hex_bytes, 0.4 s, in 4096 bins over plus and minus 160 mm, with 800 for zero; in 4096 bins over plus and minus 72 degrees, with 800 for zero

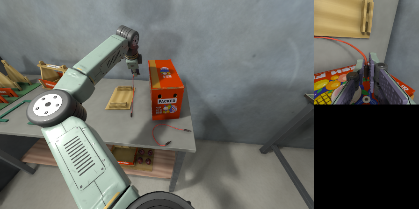R -130 319 661, -5 87 50, -9 -50 86, 8. Camera 496, 0 65 76, 100 0 0

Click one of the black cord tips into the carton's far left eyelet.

7338077F5800800800FF1
